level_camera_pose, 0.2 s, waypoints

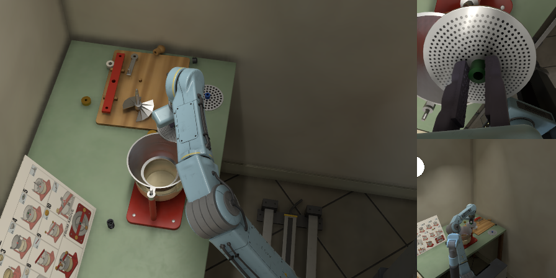R -27 1230 865, -9 98 16, 85 -1 52, 17. Base. Camera 1473, 4 84 55, 100 -4 0
R493807466491598516585499552017 B500500500

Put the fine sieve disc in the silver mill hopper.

R483818451491598515583499556000 B501501500
